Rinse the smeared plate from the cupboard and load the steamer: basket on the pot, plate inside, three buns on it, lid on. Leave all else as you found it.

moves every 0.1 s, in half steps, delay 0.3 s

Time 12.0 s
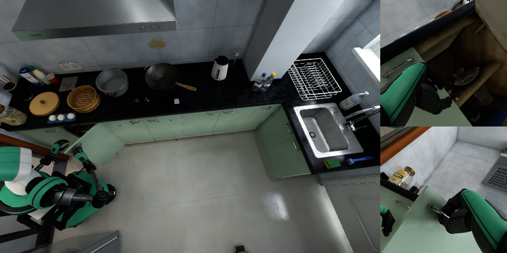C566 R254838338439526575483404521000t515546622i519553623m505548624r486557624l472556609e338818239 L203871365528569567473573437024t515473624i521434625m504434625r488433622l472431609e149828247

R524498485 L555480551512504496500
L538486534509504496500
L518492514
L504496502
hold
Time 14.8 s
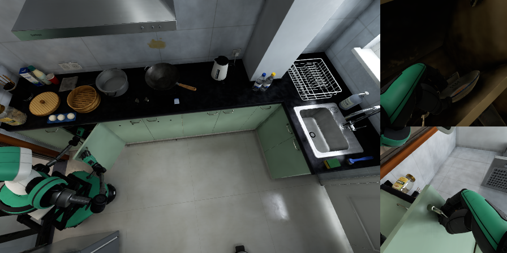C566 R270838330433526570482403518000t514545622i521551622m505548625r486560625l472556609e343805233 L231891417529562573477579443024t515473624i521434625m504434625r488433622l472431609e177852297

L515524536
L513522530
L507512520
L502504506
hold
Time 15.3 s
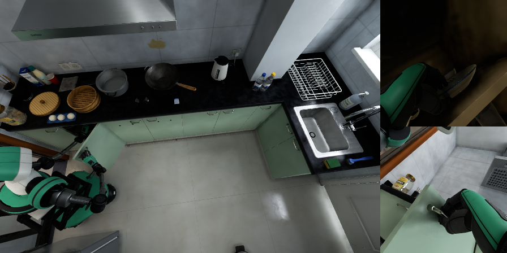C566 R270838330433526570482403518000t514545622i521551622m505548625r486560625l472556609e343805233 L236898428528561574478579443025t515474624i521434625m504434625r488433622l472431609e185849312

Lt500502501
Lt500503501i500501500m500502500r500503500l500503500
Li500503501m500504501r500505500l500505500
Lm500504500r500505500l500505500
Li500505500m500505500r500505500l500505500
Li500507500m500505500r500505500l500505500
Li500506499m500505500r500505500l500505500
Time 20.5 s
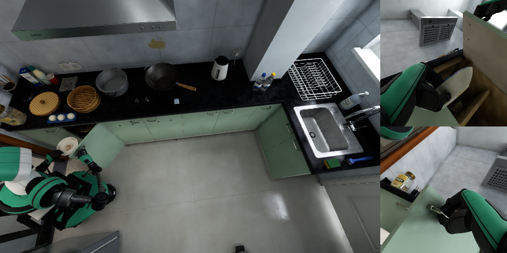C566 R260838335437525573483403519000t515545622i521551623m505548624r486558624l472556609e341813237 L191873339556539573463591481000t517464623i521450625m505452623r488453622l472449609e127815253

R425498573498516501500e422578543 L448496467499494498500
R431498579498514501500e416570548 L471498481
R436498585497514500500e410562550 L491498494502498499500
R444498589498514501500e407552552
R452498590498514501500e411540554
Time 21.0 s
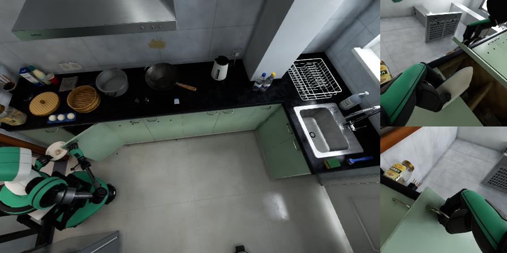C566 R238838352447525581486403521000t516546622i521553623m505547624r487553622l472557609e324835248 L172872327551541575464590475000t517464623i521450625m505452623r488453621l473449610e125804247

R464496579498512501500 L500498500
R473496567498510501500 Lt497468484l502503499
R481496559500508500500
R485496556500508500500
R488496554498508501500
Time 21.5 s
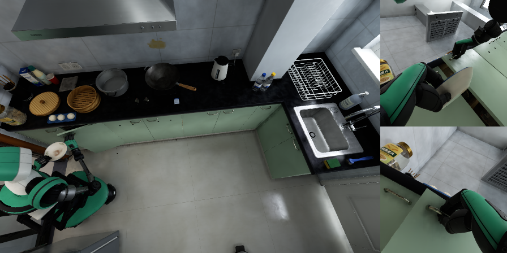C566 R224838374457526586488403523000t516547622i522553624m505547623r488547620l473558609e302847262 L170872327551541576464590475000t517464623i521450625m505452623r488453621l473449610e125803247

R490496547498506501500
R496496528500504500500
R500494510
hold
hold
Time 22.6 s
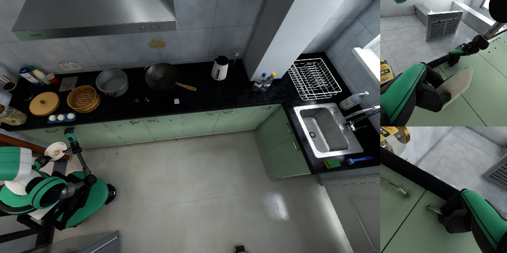C566 R220838389463526589489403524000t516546622i521555624m506547624r488546619l473557609e290847272 L170872327551541576464590475000t517464623i521450625m505453623r488453621l473450610e125803247

R500490493t499496500i500506500m500509501r500504500l500506500
R503492488t499488500i500513500m500516501r498518503l500508500
R514492462t499479500i500518501m499519501r498521503l499513500
R526494438t499477500m499514501r500515501l500511500
R530496433t500488501i499507501m499510501r501510500l499509500
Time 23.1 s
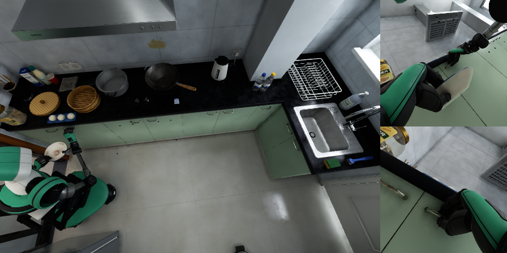C566 R220837388463526589490403524001t516539623i522558624m506552624r488550619l473560609e290848271 L170872327551541576464590475000t516464623i521450625m505453623r488453621l473450609e125803247

R526496441t500498501i499500500m499505500r501506500l500505500
R514498465
Ri500499500
R500500500t500501500
Rt500501500
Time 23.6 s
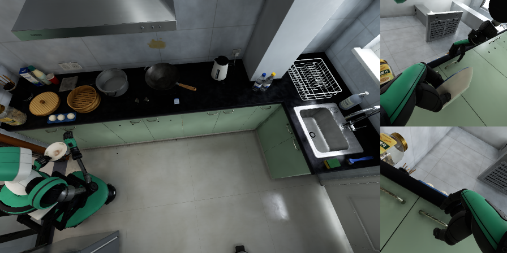C566 R226836374463526589490403524042t515517624i521575626m504573626r488573622l472576609e296849257 L170872327551541576464590475000t516464623i521450625m505453623r488453621l473450609e125803247

R502498499
R502490499e499492498 L500490500
R500478500e492480496 L500480500504500499500e498488497
R499466498503500500500e488466494 L500468500e497480492
R499460498e488454494 L500460500e499472488
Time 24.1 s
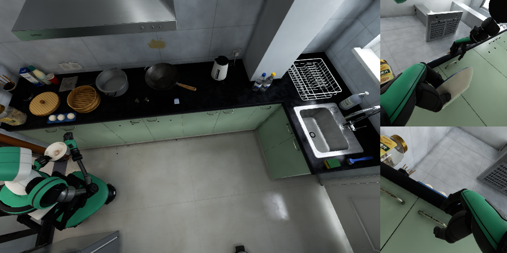C566 R227835373463526589490403524040t515519625i521574626m504574625r488574622l473577609e297849256 L170872327551541576464590475000t516464623i521450625m505453623r488453621l473450609e125803247

R499452498e487448492 L500452500503500498500t496469485i497524487r500501500e496464485
R499444498e486446491 L500444500e495458484
R500448500e488446491 L499446498e496458485
R502456499e491446494 L500454500e498462487
R502460499e494446495 L502458499e497466490
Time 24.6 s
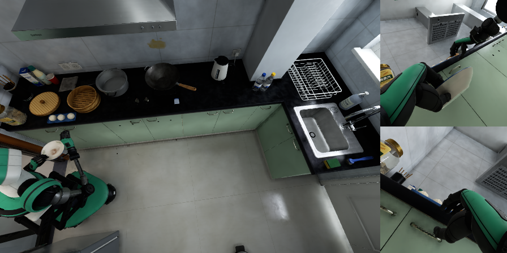C566 R227824373463525589490403523040t515519625i521574626m504574625r488574622l473577609e294840254 L171862327551540577465591477000t516464623i521451625m505453623r487453622l473450609e124797245

R500460500e495446496 L502456499e497466490
R500460500e493446498 L499458498e496466491
R499460498e492448496 L499460498e496466491
R499462498e492448496 L500460500e497468492
R500460500e492448496 L500458500e497466490
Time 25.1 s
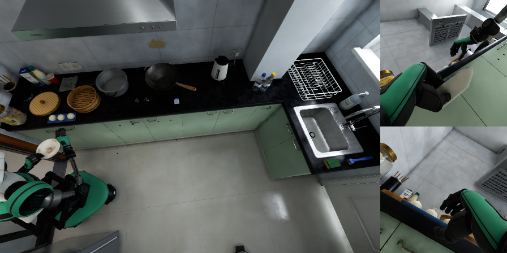C566 R227812373463525589490403523040t515519625i521574626m504574625r488574622l473577609e292825253 L171850327551539577465591477000t516465623i521451625m505453623r487453622l473450609e123787241

R502458499e493448498 L500456500e497464490
R502458499e492450496 L500456497e497462490
R500460500e492450496 L500456497e496462491
R500460500e493450498 L500456500e497464492
R500464500e493450498 L500458500e497466492
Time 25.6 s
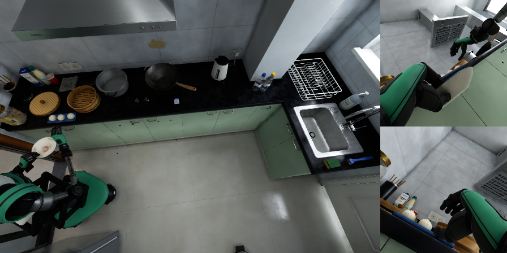C566 R227801373463525589490403523040t515519625i521574626m504574625r488574622l473577609e290811252 L170839327551539577465591477000t516465623i521451625m505453623r487453622l473450609e122778239

R499462498e492452496 L499460498e498466491
R499460498e491454494 L499458498t496469485i497524486m500504498l501502499e498464491
R502460499e491454494 L500458500500500500500e497464492
R503462500e489454496 L502460499e497464492
R500468500e489454496 L500464497e499466496
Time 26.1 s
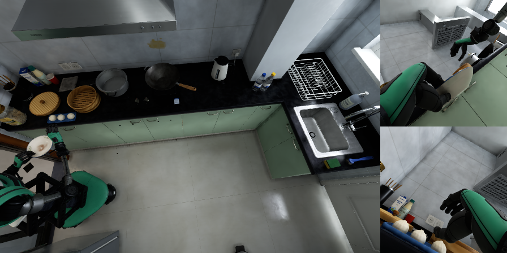C566 R227790373463525589490403523040t515519625i521574626m504574625r488574622l473577609e288798251 L170828327551539577465591477000t516465623i521451625m504453623r487453622l472450609e121768237

R500478500497500500500e490456497 L499472498e500472497
R500486500e492474496 L500482500e502484499
R500496500 Le502494499
hold
L500496500
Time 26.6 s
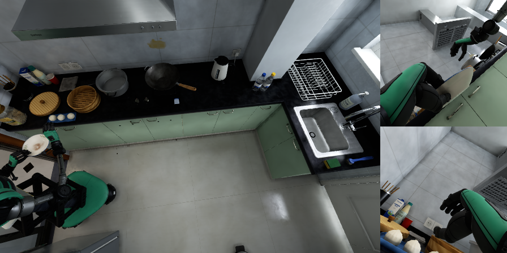C566 R227782373463526589490403524040t515519625i521574626m504574625r488574622l473577609e285785250 L170819327551540576465590476000t516465623i521451625m504453623r487453622l472450609e120759236

hold
hold
R531500495489500498500t500497500i500503500m500504500r500504500l500504500 L522490506499498498500
R562506489475498496500t500495500i500505500m500505500r500505500l500505500 L542486513
R579510486468496497500 L554482515500496497500
R585512487465496496500m500502500 L556482515499496496500
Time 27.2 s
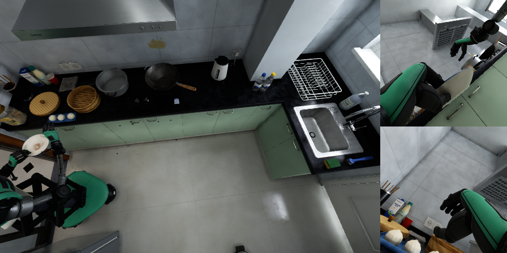C566 R227783373463526589490403524040t515519625i521574626m504574625r488574622l473577609e285784250 L170819327551540576465590476000t516465623i521451625m504453623r487453622l472450609e120759236

R586512486464496495500 L558482517499496496500
R586512486464496495500 L559482519498496497500
R586512486464498495500 L559480519498496497500
R588510484464502495500 L559476519498496497500
R590508480464506495500 L559474519498498497500
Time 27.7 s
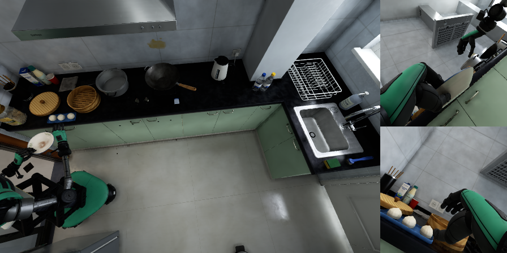C566 R247787369462552577485415550049t515515625i521579626m504579625r488579622l473582609e302779243 L184816331549541577467590472000t516465623i521451625m504453623r487453622l472449609e125762234

R589504476465510496500 L558472521498498497500e518518504
R587500470466514495500 L556470521499498498500e512516509
R583496468471520494500 L551464522497498500500e515514506
R577492466475526493500 L550460520
R570490463480528493500 L547458520498500501500t495469485i497524485
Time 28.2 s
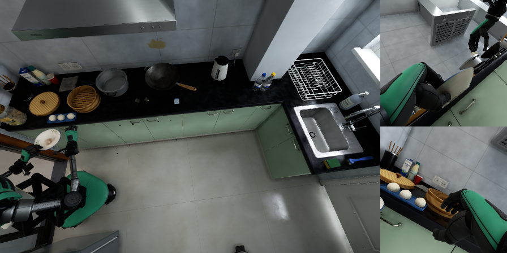C566 R271791363467576556485437576050t515515625i521579626m504579625r488579622l473582609e320767239 L200811337547544576470590467000t516465623i521451625m504453623r487453622l472450609e132767234

R560486463484532492500 L543454521497500502500
R554482462486534491500 L541450522495500504500
R550480463487534492500 L538448521498502504500
R550482463488534491500 L537446523498502504500
R548482464488536491500 L537446523496502505500
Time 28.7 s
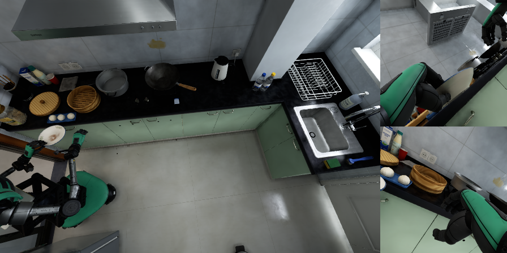C566 R291789353483588544502456590050t515515625i521579626m504579625r488579622l473582609e322765229 L213801343546548575469588463000t516465623i521451625m504453623r487453622l472449609e137771235

R548482464488536491500 L536446521496502505500
R548482464488534491500 L533452521498502504500
R547482465491534492500 L529458519500502503500
R540484470491530492500 L526462518500502503500
R532488476492522493500e505496504 L523468518498500501500
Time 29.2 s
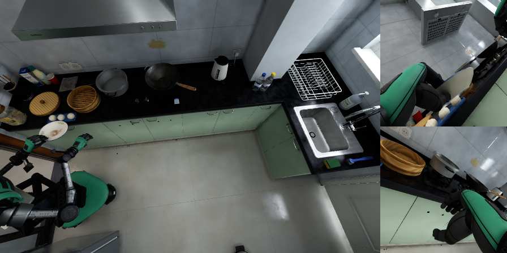C566 R306785343502593536529465589050t515515625i521579626m504579625r488579622l473582609e321766223 L223788349544554572464584459000t516465623i521451624m504453623r487453622l472449609e142776239

R518494487495512496500e506496505 L516480511500500500500
Re502498503
hold
hold
hold
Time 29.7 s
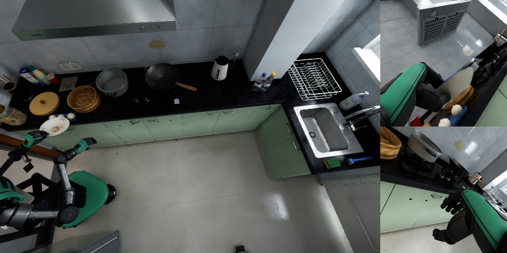C566 R316781335515595527547469582050t515515625i521579626m504579625r488579622l473582609e322765222 L230780354543557570461582457000t516465623i521451624m504453623r487453622l472449609e149781244

hold
L500498500
R500498500
L498496501
hold
hold
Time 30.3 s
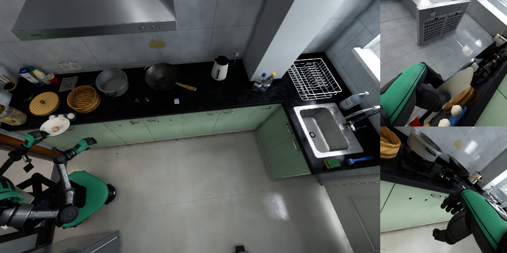C566 R316781335515595527547469583050t515515625i521579626m504579625r488579622l473582609e322765222 L230780354543557570461582458000t516465623i521451624m504453623r487453622l472449609e149781244

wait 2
B502497500
B504494500
B506491500
L504498499 B507488499
B509485499
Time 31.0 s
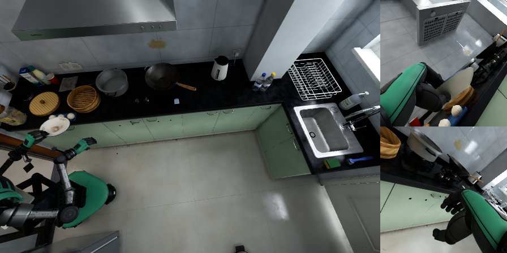C566 R316781336515595527547469583050t515515625i521579626m504579625r488579622l473582609e322765222 L230780354543557570461582458000t516465623i521451624m504453623r487453622l472449609e149781244

B511483499
B513480500
B514477499
B516474499
B518471499
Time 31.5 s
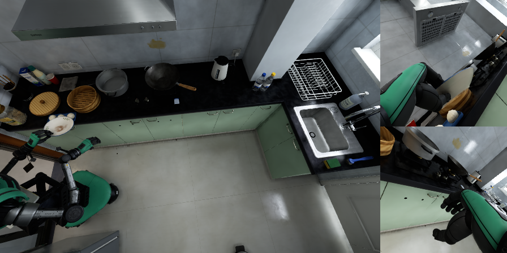C566 R325781336515595527547469582050t515515625i521579626m504579625r488579622l473582609e330765223 L239780355543557570461582458000t516465623i521451624m504453623r487453622l472449609e157781246

B520468499
B521465499
B523463499
B524461499
B526459498
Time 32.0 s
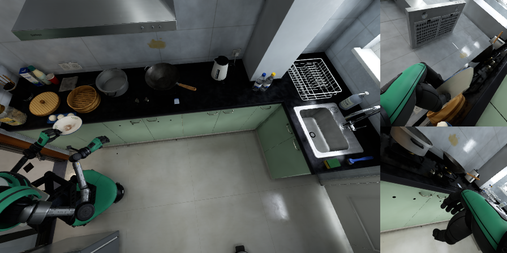C566 R342781339515595527548469582050t515515625i521579626m504579625r488579622l473582609e347765225 L256780358544557570461582458000t516465623i521451624m504453623r487453622l472449609e174781248

B527456498
B528454498
B530452499
B531450499
B532447498
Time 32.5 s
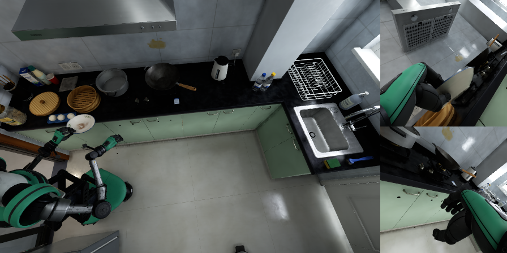C566 R367781341516595527548469582050t515515625i521579626m504579625r488579622l473582609e372765228 L282780361544557570461582458000t516465623i521451624m504453623r487453622l472449609e199781252

B533446498
B535444498
B536443498
B536441498
B537440498
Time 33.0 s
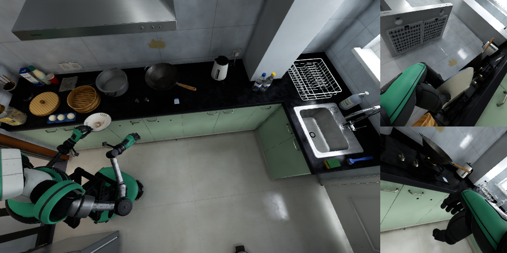C566 R400781345516595527549469582050t515515625i521579626m504579625r488579622l473582609e404765231 L314780365544557569460582458000t516465623i521451624m504453623r487453622l472449609e231781256

B538439498
B538438498
B539437498
B540436497
B540436497
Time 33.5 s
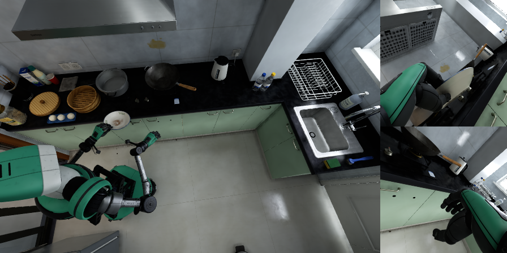C566 R438781348516595527549469581050t515515625i521579626m504579625r488579622l473582609e441765235 L353780369545557569460582459000t516465623i521451624m504453623r487453622l472449609e268781262

B540435498
B540435498
B540434498
B541434498
B541434498
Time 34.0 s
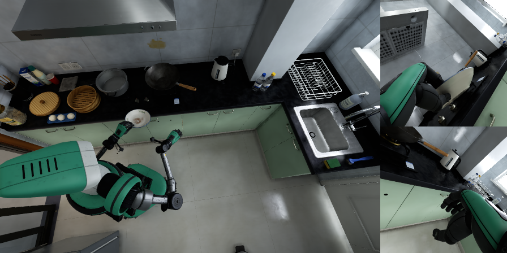C566 R479781352516595526550469581050t515515625i521579626m504579625r488579622l473582609e481765239 L394780374545557569460582459000t516465623i521451624m504453623r487453622l472449609e309781267

Lt496470486i497525485r501502499l500502499 B541435497
B540435497
B540435498
B539436498
B539437498
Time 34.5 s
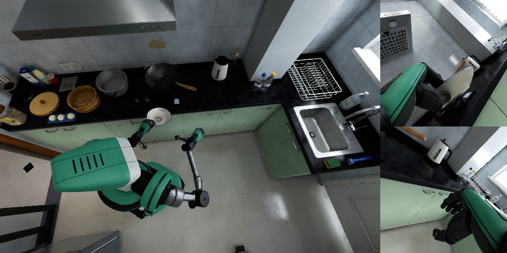C566 R522781356516595526551469580050t515515625i521579626m504579625r488579622l473582609e522765242 L437780378546557568459582459000t516465623i521451624m504453623r488453622l472449609e350781272

B539437498
B539438498
B537440498
B536441498
B536442498
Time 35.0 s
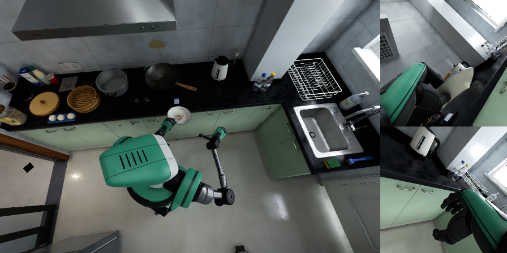C566 R563781358517595526551469580050t515515625i521579626m504579625r488579622l473582609e563765245 L478780381547557568459582460000t516465623i521451624m504453623r488453622l472449609e391781276

B535443498
L500498500 B534445498
Lr500501499l502503499 B533447498
B532449498
B530451498
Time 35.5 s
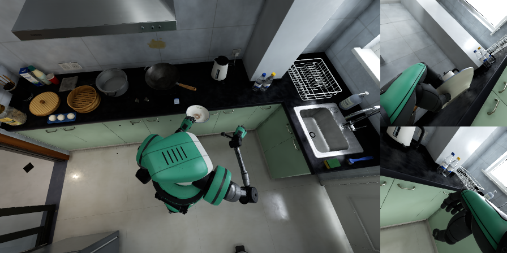C566 R601781361517595526552469580050t515515625i521579626m504579625r488579622l473582609e600765248 L516780384547557568459582460000t516465623i521451624m504453623r488453622l472449609e428781280

B529453498
B528455498
B526458499
B525460499
B523462499
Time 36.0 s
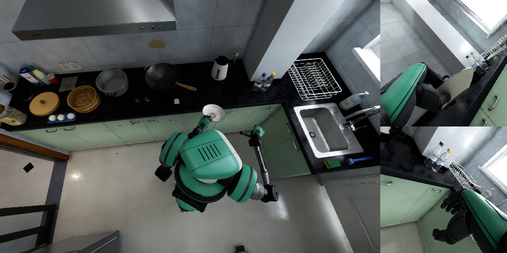C566 R633781363517595526552469579050t515515625i521579626m504579625r488579622l473582609e631765249 L549780387548557567458582460000t516465623i521451624m504453623r488453622l472449609e460781283

B522465499
B520467499
B519470499
B517473499
B515476499
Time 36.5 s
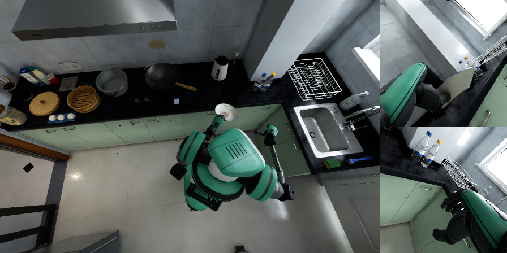C566 R659781364517595526553469579050t515515625i521579626m504579625r488579622l473582609e656765251 L574780389548557567458582460000t516465623i521451624m504453623r488453622l472449609e485781285

B513478499
B512481499
B510484499
B508487500
B506490500
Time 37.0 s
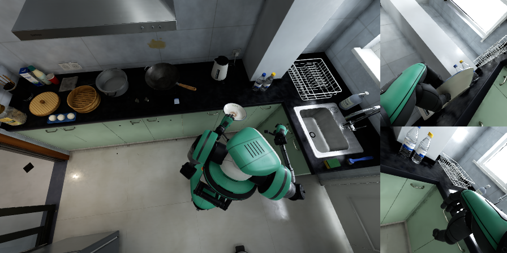C566 R676781365517595526553469579050t515515625i521579626m504579625r488579622l473582609e673765251 L591780390548557567458582461000t516465623i521451624m504453623r488453622l472449609e502781286

B504493500
B502496500
B502498499
Lr500501500 B504499496
B509497491
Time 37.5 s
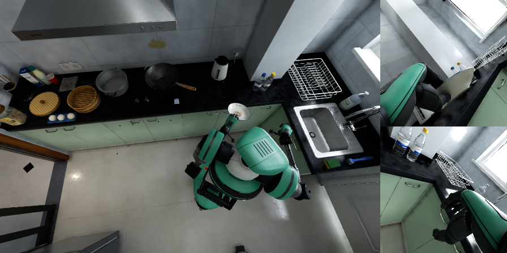C566 R684781365517595526553469579050t515515625i521579626m504579625r488579622l473582609e680765252 L599780390548557567458582461000t516465623i521451624m504453623r488453622l472449609e510781287

B514495486
B519493481
B524492477
B529490472
B533489468
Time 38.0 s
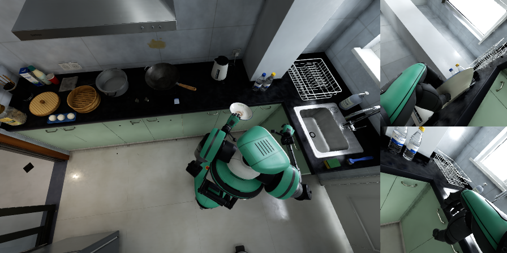C566 R688781365518595526555469577050t515515625i521579626m504579625r488579622l473582609e683765252 L604780392550557566457582462000t516465623i521451624m504453623r488453622l472449609e513781291

B536487464
B539486461
B541485458
B544484456
B546483455
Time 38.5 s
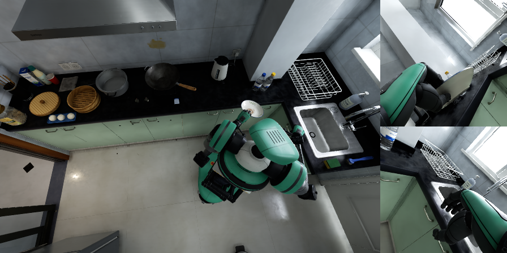C566 R709781363521595523563469571050t515515625i521579626m504579625r488579622l473582609e692765251 L629780399557557560453582467000t516465623i521451624m504453623r488453622l472449609e527781309

B547483454
B547483453
B547482453
B546482454
B545483455
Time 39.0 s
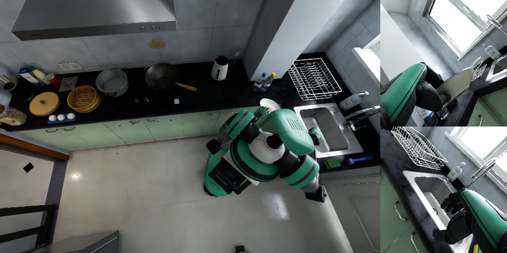C566 R741781356524595520574469560050t515515625i521579626m504579625r488579622l473582609e705765248 L668780405566557549448582475000t516465623i521451624m504453623r488453622l472449609e552781332

B543485457
L497496500502500499500 B540486459
L497496500 B538486462
B535487466
B531489470
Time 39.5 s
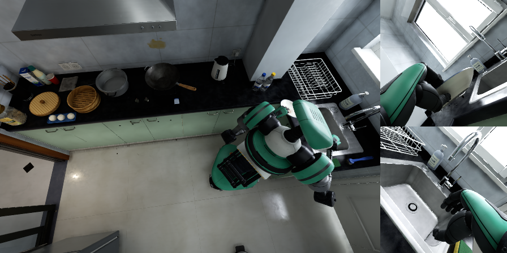C566 R772781343527595515583469546050t515515625i521579626m504579625r488579622l473582609e718765243 L708780403573557538445582484000t516465623i521451624m504453623r488453622l472449609e582781352

B526491474
B522493478
L494496499 B517494483
B512496488
B507498493
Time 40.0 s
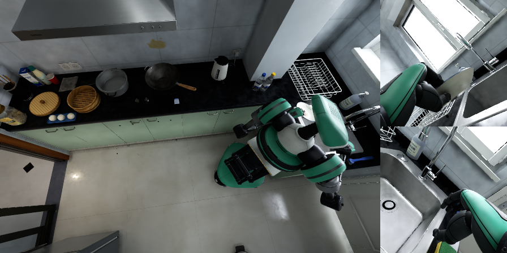C566 R793782330528595512588469536050t515515625i521579626m504579625r488579622l473582609e727765238 L737780398577557528443582491000t516465623i521451624m504453623r488453622l472449609e605781362

hold
hold
hold
hold
hold
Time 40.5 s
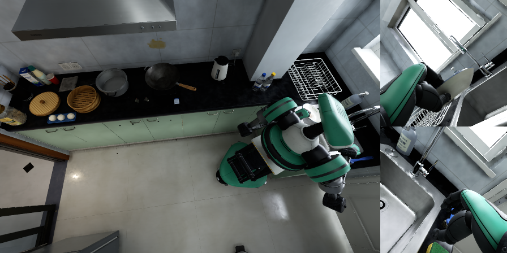C566 R799782325529595511590469532050t515515625i521579626m504579625r488579622l473582609e729765236 L746780396578557525443582493000t516465623i521451624m504453623r488453622l472449609e612781365

R529492519508496501500 L537504490499506508500
R555484541517494502500 L574510480496512518500
R575480554522492503500 L598512474495516524500e606540548
R581480559526490501500 L606514471495518526500e616532576
R584478560526490501500 L609516472495518526500e620516605
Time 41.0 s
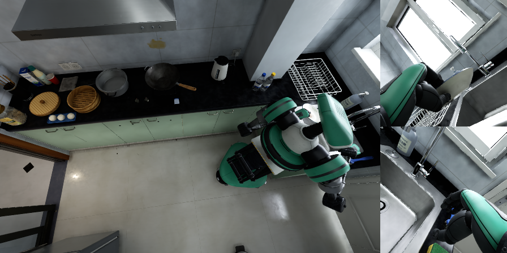C566 R801781327529595513589468532050t515514625i521579626m504579625r488579622l473582609e730766237 L748781395577559524440580494000t516465623i521451624m504453623r488453622l472450609e615782367

R583478561526492501500 L605520474493520525500e621494619
R581480562524494499500 L601532482494526522500
R582484564522494496500 L594542490496532518500
R584488562521494494500 L585550497496536511500t497470486l500502499
R584492562520496493500 L572552503495538506500
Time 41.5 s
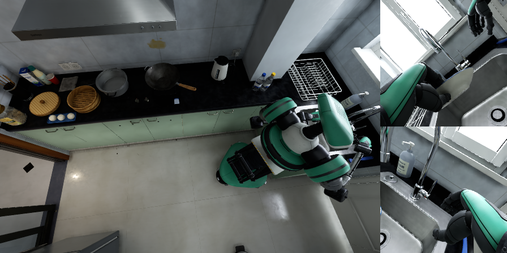C566 R822775343524590535587464532050t515515625i521579626m504579625r488579622l473582609e740767252 L776787387563577509422563501000t516465623i521451624m504453623r488453622l472450609e646788388

R584494562517498492500 L557548510495534504500
R582496564516498491500 L544536512497524502500
R578500562514500489500 L524518512497512500500
R569510556513500490500
R545530537510500493500 L498496501
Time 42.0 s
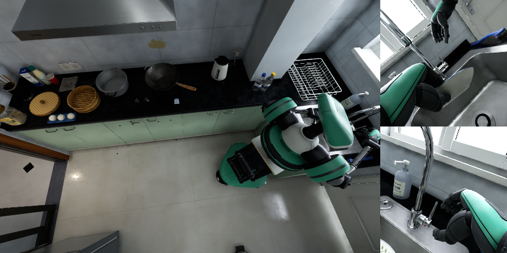C566 R844772361525582551584455530050t515515625i521579626m504579625r488579622l473582609e750762272 L797801384552584487419554524000t516465623i521451624m504453623r488453622l472449609e670774413

R522550516
R507562502 L499496498
R502556499
R499536498
hold
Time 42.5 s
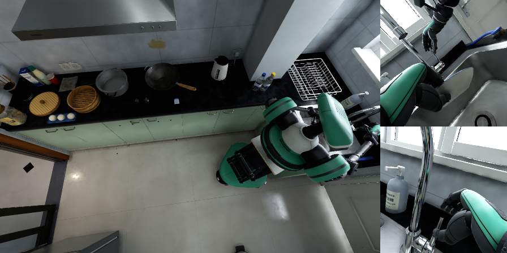C566 R859778373529575559581448526050t515514625i521579626m504579625r488579622l473582609e756750290 L800804386551584483420554528000t516465623i521451624m504453623r487453622l472449609e675769418

Ll502502499
hold
hold
hold
R498498501
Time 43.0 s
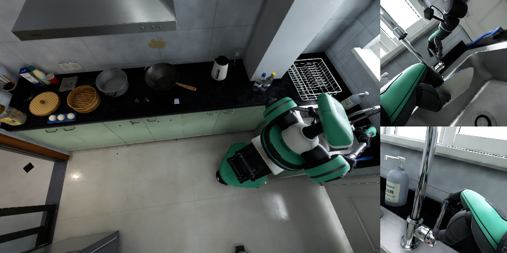C566 R859786373530575559581447526050t515514625i521579626m504579625r488579622l473582609e755750294 L800804386551584483420554528000t516465623i521451624m504453623r487453622l472449609e675769417

R496496501 L497496500
hold
R499498498
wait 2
R480500500 L487496502
R462500499 L478496504
